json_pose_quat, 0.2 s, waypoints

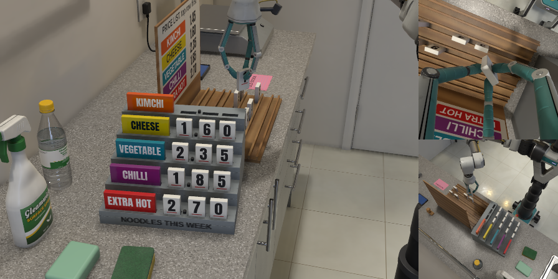R 478 -365 182, 0 -1 -100, 16 99 -1, 17, tips 0 -15 199, 12 7 200, -13 8 200. Base. Camera 227 921 728, 22 -84 -49, -97 -26 0
{"arm": {"position": [0.478, -0.365, 0.182], "rotation": [0.002, 0.081, 0.997, -0.004], "gripper": 0.017, "thumb": [0.000, -0.015, 0.199], "index": [0.012, 0.007, 0.200], "middle": [-0.013, 0.008, 0.200]}, "base": [0.000, 0.000, 0.000]}

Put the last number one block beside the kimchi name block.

{"arm": {"position": [0.502, -0.306, 0.207], "rotation": [0.002, 0.180, 0.984, 0.001], "gripper": 0.002, "thumb": [0.000, -0.013, 0.199], "index": [0.004, 0.002, 0.197], "middle": [-0.010, 0.010, 0.199]}}
